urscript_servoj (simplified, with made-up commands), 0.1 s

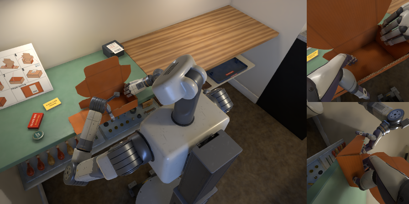R joints 29 33 -36 110 64 -55 -68, 548 -59 896, 62 20 -76, -14 98 14, 13, tips 18 36 123, 24 65 126, 4 62 125, -12 58 122, -28 60 109. L joints 29 32 -36 119 35 -89 51, 492 109 879, -14 -25 -96, -99 6 13, 96, tips 15 13 123, 21 -106 124, 4 -106 125, -13 -106 122, -28 -103 103. Torso joints 683. Base. Camera -243 343 1873, 51 -38 -77, -57 -82 3
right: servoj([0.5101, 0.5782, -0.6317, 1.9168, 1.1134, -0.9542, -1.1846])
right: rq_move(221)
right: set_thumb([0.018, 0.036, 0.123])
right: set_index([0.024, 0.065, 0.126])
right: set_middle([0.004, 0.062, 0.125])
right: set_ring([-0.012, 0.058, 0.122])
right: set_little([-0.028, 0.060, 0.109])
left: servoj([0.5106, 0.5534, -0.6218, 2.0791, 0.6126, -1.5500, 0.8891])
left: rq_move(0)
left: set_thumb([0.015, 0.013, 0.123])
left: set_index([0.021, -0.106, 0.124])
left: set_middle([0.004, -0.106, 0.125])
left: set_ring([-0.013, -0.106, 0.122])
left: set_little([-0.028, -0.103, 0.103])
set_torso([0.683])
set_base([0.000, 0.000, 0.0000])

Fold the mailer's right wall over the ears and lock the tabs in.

right: servoj([0.5145, 0.5775, -0.6320, 1.9068, 1.1140, -0.9551, -1.1912])
right: rq_move(255)
right: set_thumb([0.020, 0.070, 0.104])
right: set_index([0.020, 0.039, 0.115])
right: set_middle([0.004, 0.052, 0.120])
right: set_ring([-0.012, 0.054, 0.120])
left: servoj([0.5089, 0.5440, -0.6248, 2.0357, 0.6536, -1.5619, 0.8795])
left: rq_move(27)
left: set_thumb([0.015, 0.010, 0.123])
left: set_middle([0.002, -0.098, 0.127])
left: set_ring([-0.014, -0.108, 0.121])
left: set_little([-0.028, -0.104, 0.103])
set_torso([0.682])
